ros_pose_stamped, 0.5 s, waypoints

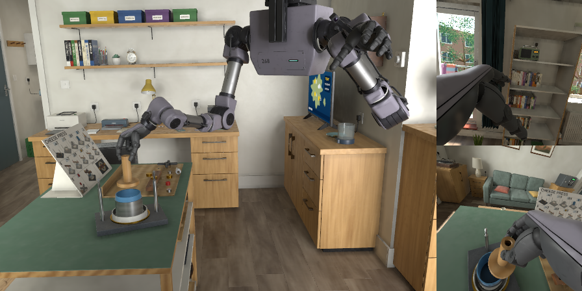R 576 -369 243, 39 12 -91, 30 -95 1, 23, tips 15 29 124, 22 67 126, 5 67 125, -12 43 56, -28 40 51. L 566 430 598, 79 -15 -59, -46 -78 -42, 96, tips 15 12 123, 26 -105 124, 5 -106 125, -16 -106 122, -40 -102 103. Base. Camera 1411 705 607, -77 -59 -24, -61 80 -2
right_pose: {position: {x: 0.5755, y: -0.3694, z: 0.2434}, orientation: {x: -0.966, y: -0.149, z: -0.208, w: 0.028}}
right_gripper: {position: 0.0233}
right_thumb: {thumb_x: 0.0149, thumb_y: 0.0290, thumb_z: 0.1242}
right_index: {index_x: 0.0223, index_y: 0.0672, index_z: 0.1257}
right_middle: {middle_x: 0.0050, middle_y: 0.0673, middle_z: 0.1249}
right_ring: {ring_x: -0.0118, ring_y: 0.0429, ring_z: 0.0557}
right_little: {little_x: -0.0278, little_y: 0.0404, little_z: 0.0508}
left_pose: {position: {x: 0.5660, y: 0.4297, z: 0.5981}, orientation: {x: -0.832, y: 0.320, z: -0.446, w: 0.082}}
left_gripper: {position: 0.0960}
left_thumb: {thumb_x: 0.0150, thumb_y: 0.0120, thumb_z: 0.1231}
left_index: {index_x: 0.0259, index_y: -0.1054, index_z: 0.1244}
left_middle: {middle_x: 0.0050, middle_y: -0.1062, middle_z: 0.1253}
left_ring: {ring_x: -0.0161, ring_y: -0.1064, ring_z: 0.1217}
left_little: {little_x: -0.0397, little_y: -0.1020, little_z: 0.1032}
base: {forward: 0.0000, left: 0.0000, turn_left: 0.000}

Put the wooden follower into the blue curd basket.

right_pose: {position: {x: 0.5970, y: -0.3464, z: 0.2310}, orientation: {x: -0.957, y: -0.193, z: -0.211, w: 0.038}}
right_gripper: {position: 0.0086}
right_thumb: {thumb_x: 0.0194, thumb_y: 0.0632, thumb_z: 0.1093}
right_index: {index_x: 0.0208, index_y: 0.0486, index_z: 0.1196}
right_middle: {middle_x: 0.0050, middle_y: 0.0504, middle_z: 0.1179}
right_ring: {ring_x: -0.0117, ring_y: 0.0429, ring_z: 0.0556}
right_little: {little_x: -0.0276, little_y: 0.0405, little_z: 0.0508}
left_pose: {position: {x: 0.5659, y: 0.4296, z: 0.5981}, orientation: {x: -0.832, y: 0.320, z: -0.446, w: 0.081}}
